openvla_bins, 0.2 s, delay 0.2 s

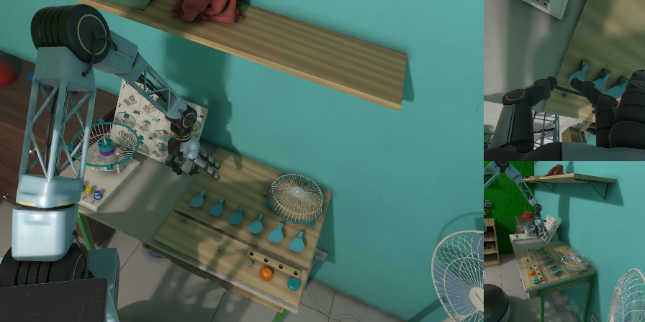R -219 39 1332, -6 70 71, 100 8 0, 24, tips 0 -26 176, 30 121 160, 0 22 178, -30 125 156. Camera 1151, 14 -69 -71

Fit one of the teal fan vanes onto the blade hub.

140 138 134 125 140 139 43 128 128 128 128 128 128 128 128 128 128 128 128
